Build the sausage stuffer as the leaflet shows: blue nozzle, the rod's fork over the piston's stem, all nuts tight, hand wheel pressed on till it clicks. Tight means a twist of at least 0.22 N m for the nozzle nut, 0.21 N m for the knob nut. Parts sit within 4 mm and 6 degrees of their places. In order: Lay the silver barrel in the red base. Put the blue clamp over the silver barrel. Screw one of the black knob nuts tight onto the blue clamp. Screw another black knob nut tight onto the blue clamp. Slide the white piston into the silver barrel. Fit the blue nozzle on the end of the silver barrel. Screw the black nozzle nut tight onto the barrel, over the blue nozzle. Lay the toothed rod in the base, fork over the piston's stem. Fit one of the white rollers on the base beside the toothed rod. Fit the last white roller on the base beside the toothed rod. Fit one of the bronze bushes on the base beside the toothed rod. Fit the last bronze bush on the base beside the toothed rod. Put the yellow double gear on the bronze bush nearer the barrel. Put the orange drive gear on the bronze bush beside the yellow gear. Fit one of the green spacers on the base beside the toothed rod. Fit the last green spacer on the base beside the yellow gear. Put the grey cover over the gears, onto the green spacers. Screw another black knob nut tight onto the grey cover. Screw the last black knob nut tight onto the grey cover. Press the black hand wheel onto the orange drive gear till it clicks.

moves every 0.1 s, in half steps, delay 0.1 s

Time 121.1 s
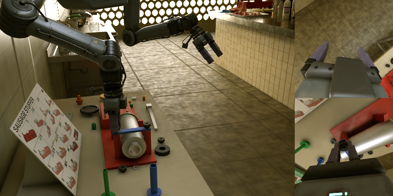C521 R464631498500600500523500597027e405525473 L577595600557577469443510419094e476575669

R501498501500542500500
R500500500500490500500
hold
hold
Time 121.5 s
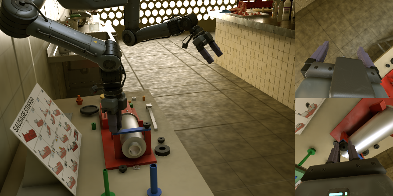C521 R464631498500600500526500597027e405525473 L577595600557577469443510419094e476575669

hold
hold
R500500500500524500500
R500500500500548500500
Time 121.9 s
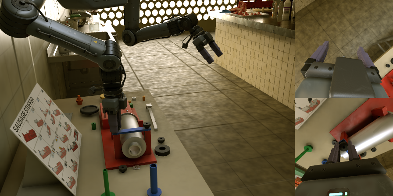C521 R464631498500600500532500595027e405525473 L577595600557577469443510419094e476575669

R500500500500560500500
R500500500500562500500
R500500500500562500500
R500500500500560500500
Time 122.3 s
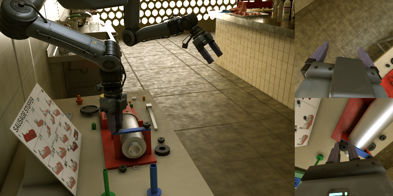C521 R464631498499600500572500569027e404527474 L577595600557577469443510419094e476575669

R500500500500540500500
hold
hold
R500500500500504500509
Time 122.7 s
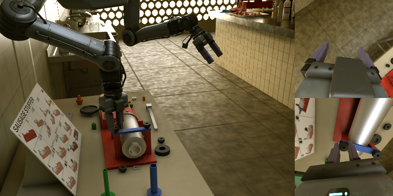C521 R464631498500600500579500561028e404527474 L577595600557577469443510419094e476575669

hold
hold
hold
hold
hold
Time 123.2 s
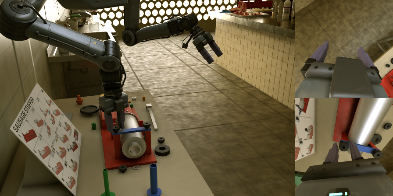C521 R464631498500600500580500560037e404527474 L577595600557577469443510419094e476575669

R500488500e503488494
R500476500
R501460499500498500500
R500450500
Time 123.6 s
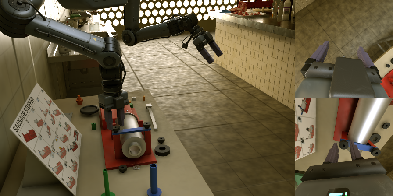C521 R465624498500600500580500560037e403524473 L577595600557577469443510419094e476575669

R500452500500498500500
R500464500
R501480501
R500494500
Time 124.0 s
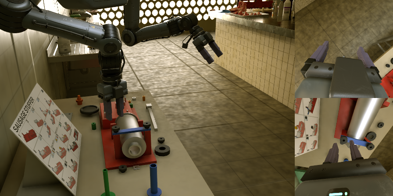C521 R465618498500600500579500561037e402521472 L577595600557577469443510419094e476575669

hold
hold
R500500500 B501501503
B504503514
B509505528
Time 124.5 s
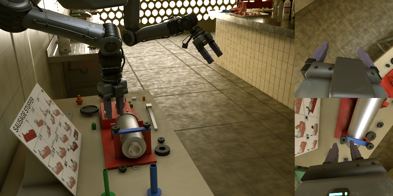C521 R466618498499600500579500561037e405521471 L577595601557577470443510418094e476575669

B514508542
B517511554
B518514563
B520516568
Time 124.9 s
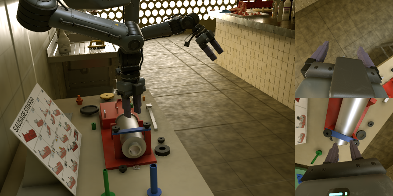C521 R492618504500600500568500574037e436521467 L586595624561577480458510410094e474575674

B521515571
B522514570
B521514567
B519512560
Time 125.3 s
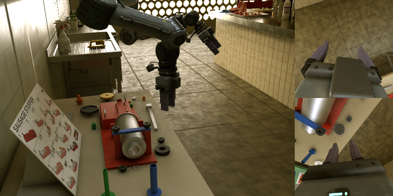C521 R525618518499600500550500586037e477521471 L590595655564577493478510403094e470575680

B515510551
B512508539
B508505525
B503502511
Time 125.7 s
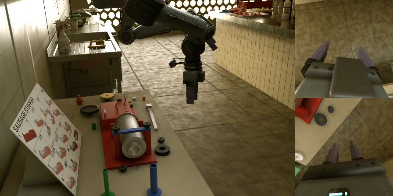C521 R542618530499600500539500592037e501521476 L590594674564577501490510401094e467575684

hold
hold
hold
hold
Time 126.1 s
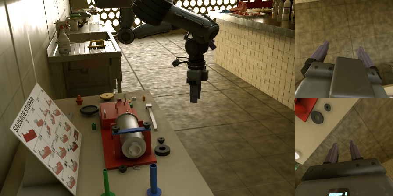C521 R542618530499600500539500592037e501521476 L589595674564577501490510401094e467575684

hold
R497506480496504496500
R493512458490510490500
R485520434484514485500
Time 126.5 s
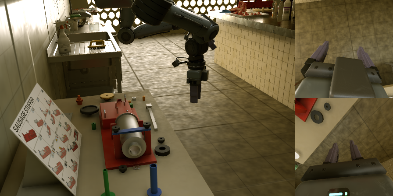C521 R542619527502600497541502591037e498520475 L590594674564577501490510401094e467575684

R483526418478518479503
R482528409477520478500
R482526409477520478500
R482526409477520478500
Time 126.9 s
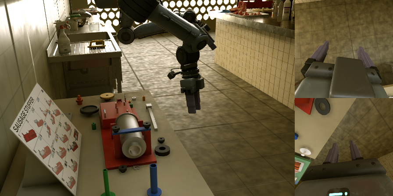C521 R538625509515597481554509584040e488516471 L590595674564577501490510401094e467575684

R482526409477520478500
R482524409475520477500
R482524409475520477500
R479524409477520478500
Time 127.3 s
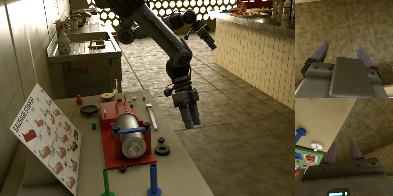C521 R534630489526588460568513572040e480514469 L590595674564577501490510401094e467575684

R477524407477520478500
R479522409477520478500e499516504
R480522410475520477503e509526508
R482522411475520477500
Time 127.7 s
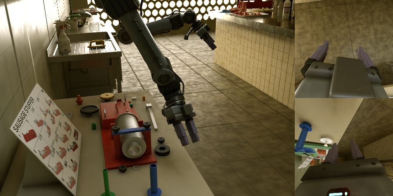C521 R529636466532573439582512556040e479517470 L590595674564577501490510401094e467575684

R479524412477518478500
R479524412477518478500
R479524412477520478500
R479524412477520478500
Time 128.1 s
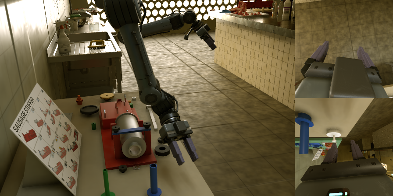C521 R524641446532555423591506542043e481527474 L589595674564577501490510401094e467575684

R480524416478518479500
R490520435485512486500e509542525
R500516459494506492500e509524517
R505510480
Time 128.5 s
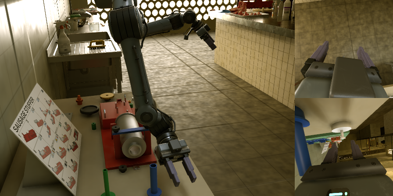C521 R522645431529542414595500532043e482536479 L590594674564577501491510401094e467575684

hold
hold
hold
R508508480
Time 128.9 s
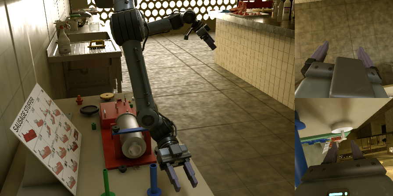C521 R522646431529542414595500532043e482537480 L590595674564577501490510401094e467575684

R513518460
R514522453
R513522454
R512520464
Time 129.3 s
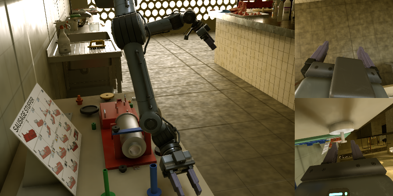C521 R525650421529542414595500532043e484542484 L590595674564577501490510401094e467575684

R508514477
R504506490
hold
hold
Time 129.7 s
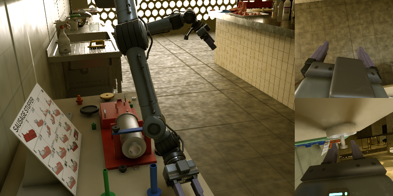C521 R526652418529542414595500532043e484545486 L590595674564577501490510401094e467575684

R500500500499500501467
hold
R500500500500500500500
hold
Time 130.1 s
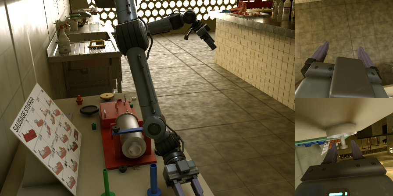C521 R526652418529542414595500532043e485545486 L590595674564577501490510401094e467575684

hold
hold
hold
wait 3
R500490500
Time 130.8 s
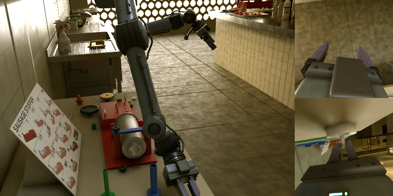C521 R526652418529542414595500532023e484545486 L590595674564577501490510401094e467575684

R500476500
R501460496
R501450499
R500454500e495452468
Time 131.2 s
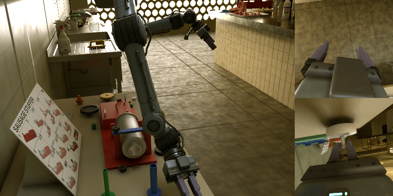C521 R526646418529542414595500532023e482537480 L590595674564577501490510401094e467575684

R500464497
R501480499
hold
hold
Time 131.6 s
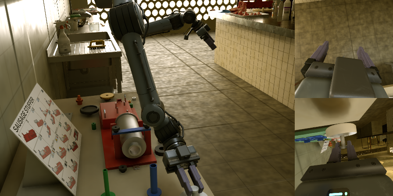C521 R526639418529542414595500532023e482532477 L589595674564577501490510401094e467575684

hold
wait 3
R499500499
hold
hold
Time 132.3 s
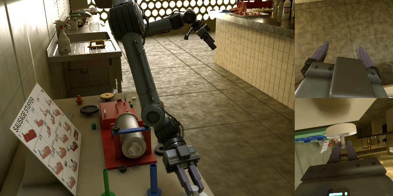C521 R526640418529542414595500532023e482532477 L590595674564577501490510401094e467575684

hold
R500494500 L500496500
R500482500e500482500 L500482500e500482500
R501464499e501466501 L500466500e500464500
R501454499e501454499 L501454499e501456499
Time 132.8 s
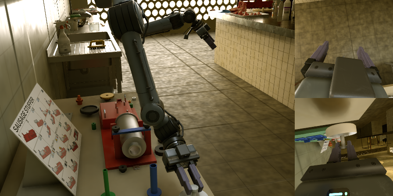C521 R526635418529542414595500532023e482528476 L590590674564577501490510401094e467572684

R500452500e498452496 L500452500e503460497
R500454500e497454497 L500454500e501460499
R500464500e500464503 L500466500e499458501
R500480500e504480507 L500482500e497468503
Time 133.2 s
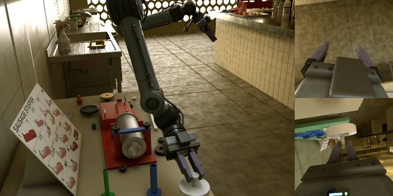C521 R526625418529542414595500532023e482518476 L590581674564577501490510401094e467562684

hold
hold
hold
hold
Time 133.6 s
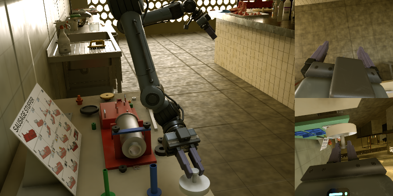C521 R526625418529542414595500532023e482517477 L589580674564577501490510401094e467561684

R500498503
R496494521502494507500 L500498500
R493486545505486515500
R488480571508478524500
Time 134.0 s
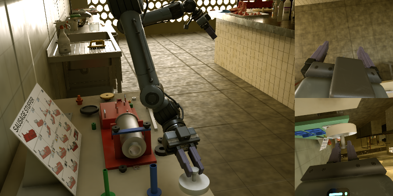C521 R525624421530544416593504535023e481513475 L590580674564577501490510401094e467561684

R484476592509472531500
R482474601508468532500
R482474601508468532500
R482478604509468531500
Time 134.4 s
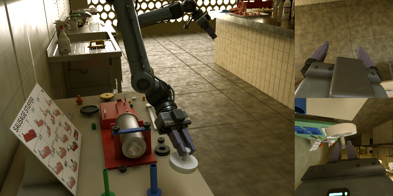C521 R522619441535557426581521555023e477502470 L590580674564577501490510401094e467561684

R481484605509466531500
R476490607508464529500
R475494605508464527500
R472500606508464524500
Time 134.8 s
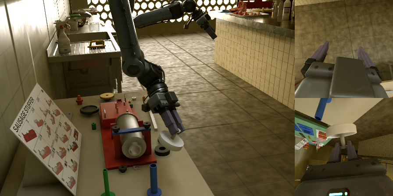C521 R517615465538570440558533575023e474497468 L590580674564577501490510401094e467561684

R472504606508464521500e507512504
R469506606506464520500
R472506606505464518500
R466506606505464518500
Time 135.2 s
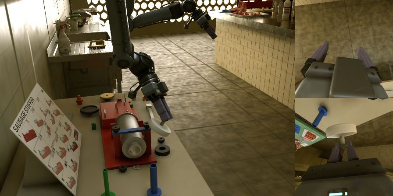C521 R509616491541580456526536590023e475501470 L590580674564577501490510401094e467561684

R468504604505462515500
R466502603502460513500
R466500603500460511500
R465498604499460510500e484564526 L500500500
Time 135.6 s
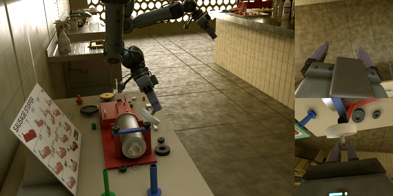C521 R502616514543586471494535594023e477512474 L589580674564577502490510401094e467561684

R465496602497458509500e464566532
R462490602496458507500e453564535
R466486597496458504500e446556537
R469482586493460502500e432544537
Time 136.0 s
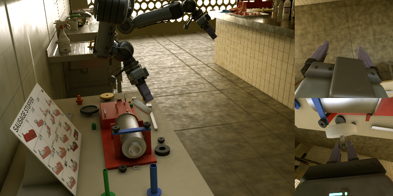C521 R494614537545588483463535586023e467525481 L590580674564577501490510401094e467561684

R471478572490464502500e416532537
R472476565489464500500e404518538
R472474562484462499500e397512546
R471476557482460499500e403508551
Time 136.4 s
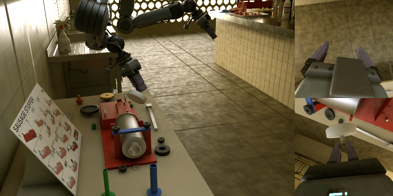C521 R488610550548587488444541572023e446530490 L590580674564577501490510401094e467561684

R469480548479462499500e412504552
R471488533473464499500e424502549
R472498523472466501500e436498547
R475510515470468502500e445496544
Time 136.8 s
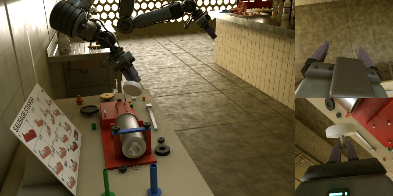C521 R482607559552585487427552545023e429531501 L589580674564577501490510401094e467561684

R473526505469470504500e449494545
R472540498468472505500e453496547
R471554490468474505500e456498549
R473566485468476508500e461500554
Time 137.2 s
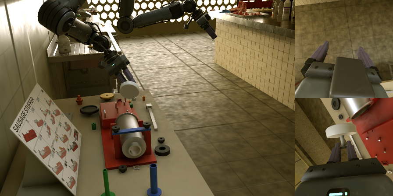C521 R475615559554581478418557510023e419530511 L589580674564577501490510401094e467561684

R473578482469478509500e467504562
R477584484473482508500e485516557
R481584488480486506500
R490580490487490505500
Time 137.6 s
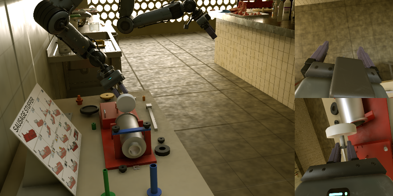C521 R470634556553579469415552487023e415533523 L589580674564577501490510401094e467560684

R496572496493496504500
R496558499496498502500
R499542501
R499526499
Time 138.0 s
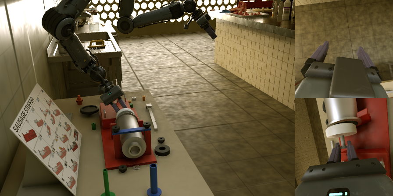C521 R469647555553578467415550483023e419539530 L589580674564577502490510401094e467560684

hold
R500500500
hold
hold
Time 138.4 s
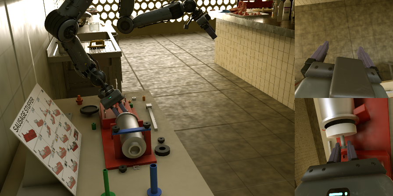C521 R469648555553578467415550483023e419540530 L590580674564577501490510401094e467560684

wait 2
R503500497504502501500
R504500493509502503500
R504500490507500501500
R502500489
